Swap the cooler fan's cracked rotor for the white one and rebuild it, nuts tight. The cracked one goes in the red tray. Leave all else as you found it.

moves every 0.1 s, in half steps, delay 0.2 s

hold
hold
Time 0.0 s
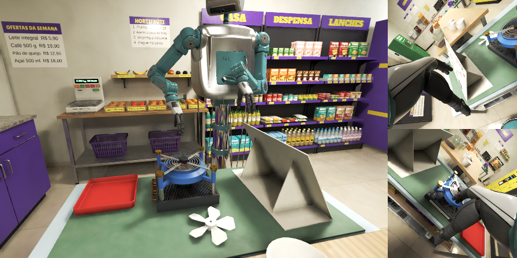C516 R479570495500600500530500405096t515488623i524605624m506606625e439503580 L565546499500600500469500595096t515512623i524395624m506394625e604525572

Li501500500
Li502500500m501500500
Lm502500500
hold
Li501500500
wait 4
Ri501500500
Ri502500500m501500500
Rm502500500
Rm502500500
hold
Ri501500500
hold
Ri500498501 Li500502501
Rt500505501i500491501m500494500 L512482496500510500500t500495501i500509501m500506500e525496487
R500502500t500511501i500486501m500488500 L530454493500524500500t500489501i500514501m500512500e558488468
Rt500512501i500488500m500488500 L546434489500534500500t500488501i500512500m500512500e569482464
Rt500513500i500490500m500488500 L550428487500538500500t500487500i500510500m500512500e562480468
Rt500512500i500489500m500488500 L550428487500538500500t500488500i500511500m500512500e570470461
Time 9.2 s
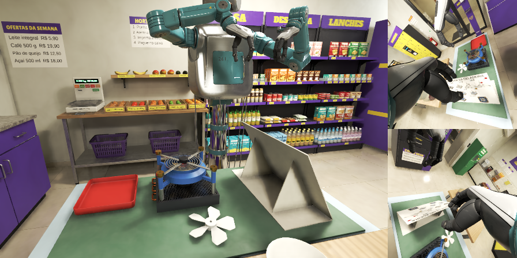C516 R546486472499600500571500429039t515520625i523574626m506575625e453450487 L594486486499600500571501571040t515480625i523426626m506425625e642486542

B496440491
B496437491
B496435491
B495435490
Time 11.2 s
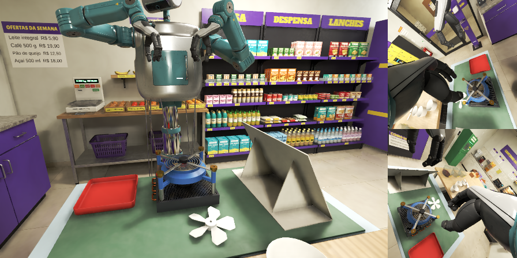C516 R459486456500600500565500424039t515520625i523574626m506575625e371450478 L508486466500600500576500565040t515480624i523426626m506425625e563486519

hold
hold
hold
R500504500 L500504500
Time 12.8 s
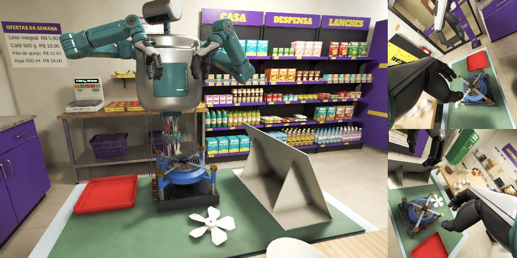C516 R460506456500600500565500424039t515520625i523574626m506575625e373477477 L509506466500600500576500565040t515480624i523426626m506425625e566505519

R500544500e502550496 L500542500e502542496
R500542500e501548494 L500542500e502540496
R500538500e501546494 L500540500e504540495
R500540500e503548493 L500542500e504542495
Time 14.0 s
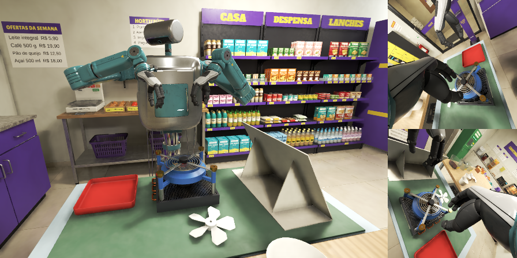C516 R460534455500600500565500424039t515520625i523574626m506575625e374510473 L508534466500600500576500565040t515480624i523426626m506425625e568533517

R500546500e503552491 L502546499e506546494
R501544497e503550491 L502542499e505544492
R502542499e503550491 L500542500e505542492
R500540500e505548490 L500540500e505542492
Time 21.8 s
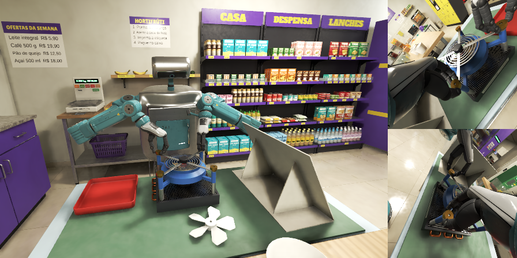C516 R461585456500600501600500497019t516525624i524559626m506559625e373566465 L509586467501600501489499599018t514469624i525435625m506436625e573562498

R500500498500426500500 Le499478494
R501500496500460500500i497481492
hold
hold
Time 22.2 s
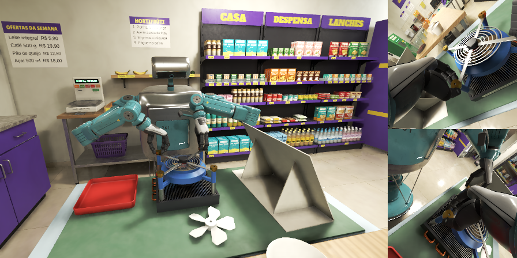C516 R460585457500600501588499548018t517526624i524560626m505558625e380567462 L509585467501600500465500594019t515470624i525436625m507437625e571553495

hold
hold
hold
hold
Rt500517495i497490496m500493497 L502500498t503483495i498508498m499507497
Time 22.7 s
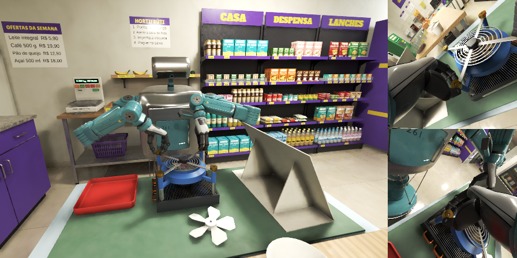C516 R460585456500600501586499550017t517526624i526559626m505558625e380567462 L509585467501600500465500594019t515470624i525436625m507437625e571553495

R501502496t500502500i500499500m500499500 L502502498t500498500i500501500m500501500e505490503
Rt500499500i500501500m500501500 Lt500501500i500499500m500499500e507482504
R503500497t500499500i500501500m500501500 L499500496t500501500i500498500m500498500
R517502496t499498500i500501500m500502500 L490502479t500501500i500498500m500497500e495478495
R532502495t499498500i500502500m500503500 L482502461t500501499i500497500m500497500e488468489
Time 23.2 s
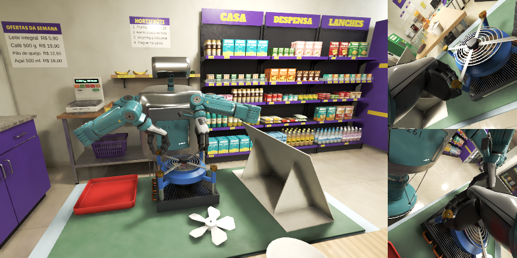C516 R461585456500600501587499550021t517524625i527561626m505560625e381567461 L509585467501600500465500594023t515473625i525434626m507436625e572551496

R538502504500498500500t499497499i499509499m500508500 L491500455t501500499m500497500e495466495
R537502516t499501499i498508499m501507500 L507502457t502494498e507472506
R526500530t499506499i498505499m501505500 L527500471t499491498e523482517
R510498541t501510499 L539500488t496490498
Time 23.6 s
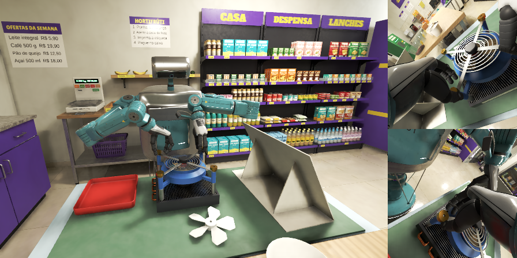C516 R466586456500600501586500550037t515513625i526567626m505565625e386566459 L507586460501600501465499594036t517483625i525431626m507432625e571544494

R489498541t506512500m500501500 L539500510
R472500533t513512500m500501500 L529500529t491498500
R462500516t517508501 L508500539t494502500
R457498501t521502502 L490498539t497503501e502486502
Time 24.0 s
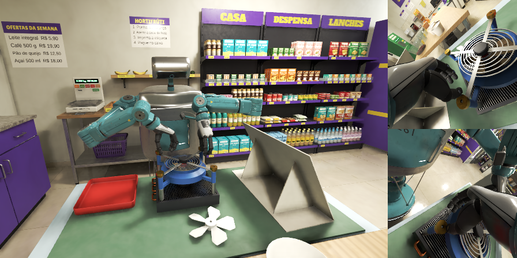C516 R468586461500600500586500551032t500522622i524570625m506569625e385567460 L515586458500600501464499593024t516470622i525431626m507432625e577543500

R466500478t519491504 L471498529t501505501i499500500m500499500e484468488
R486504460t510484504 L463500510t503505501e472466478
R510504461t503484503 L464502488e469472475
R527502471t499486502 L471502471t506501501e472480480
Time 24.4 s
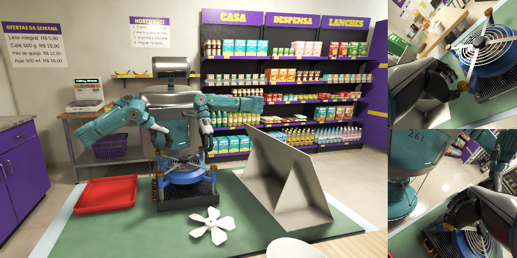C516 R461585460500600501586499551021t525533622i524570625m506569625e381567462 L512585465501600500465500594029t510475623i525431626m507431625e574538498

R537500491t496491501 L489498463t506497500
R538502512t492498500 L508500461t505493500
R527502528t491506500 L527500471t502491499
R514500538t490515500 L538500486t499490499
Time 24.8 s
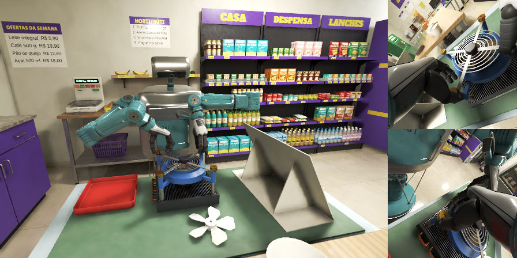C516 R466585456499600501586500551047t529507625i524570625m506569625e386566460 L507585460501600501465499594037t517483625i524431626m507431625e571536495

R496500538t491524500 L540500506t495492499
R485500532t491530499 L533502526t492496500
R475500513t491533498 L516502538t490502500
R473500490t491529496 L496504540t491508501
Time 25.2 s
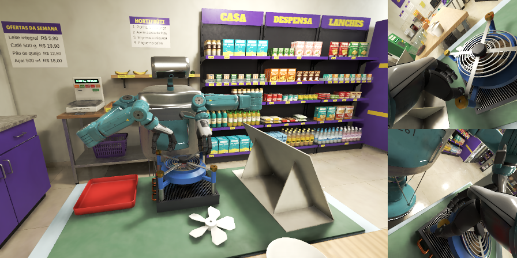C516 R465585462499600500586501550052t520503625i524570625m506569625e383567461 L513585458500600500465500594022t522468623i524431626m507431625e577537500

R482500472t492520496 L476504528t495512502
R498498463t492512497 L463502512t499512502
R517498461t490505498 L463502490t503509501e467492472
R534498466t485501499 L471502471t506505501
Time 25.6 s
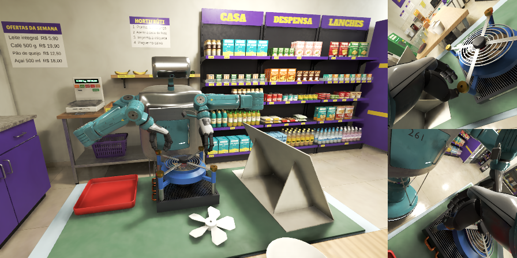C516 R461586461499600501586500551021t521533623i524570625m506569625e380567462 L512585465501600500465500594027t508473623i524431626m507431625e575537498

R547498483t481501498 L492502461t506500501
R549498508t481510496 L512502462t505497500
R530498531 L528500475t502493499
R504500538t504497501 L537500488t497490499
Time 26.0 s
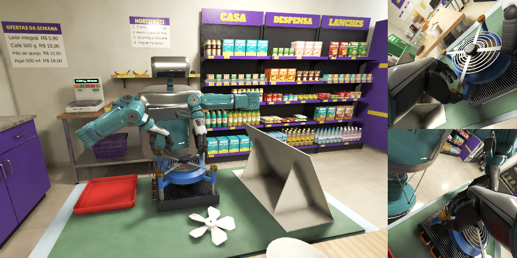C516 R466586456500600501586500550027t508527623i524570625m506569625e387567459 L507585459500600501465499594040t516486625i524431626m507431625e571536495

R485502532t509494503 L540502506t493491499
R475500521t509495503 L538502524t490491499
R464500507t510492503 L518502541t488499500
R459502489t509489503 L493502541t488505501
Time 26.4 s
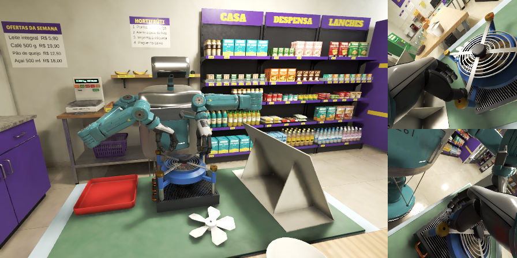C516 R467585462500600500586500551022t508532622i524570625m506569625e385568460 L514585458500600500464500593025t524470623i524431626m507431625e577537500

R472504469t505486503 L471504529t492508501
R491504457t500486503 L463502512t496509501
R512502462t496490501 L465500492t502507501e467494472
R528500475t494496500 L471500475t506505501e472492478
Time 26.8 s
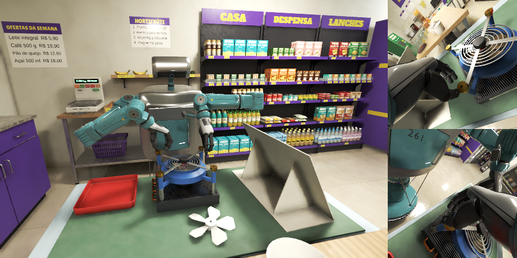C516 R461585460500600501586500551031t522524625i524570625m506569625e381568462 L512585465501600501465500594026t507472623i524431626m507431625e574537498

R536500495t495501499 L485500464t509500501
R534500511t496506499 L504500460t511493501
R525500528t498510499 L527500471t508487500
R510498539t501513499 L540502486t503484499
